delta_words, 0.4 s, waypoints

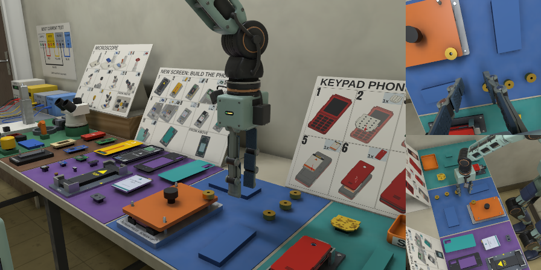R 74 284 643, -1 100 0, 62 1 78, 44. Base. Camera 366, -1 27 96, 100 3 0

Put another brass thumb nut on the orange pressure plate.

R right 27 down 11 near 6 ccw 45 B500500500
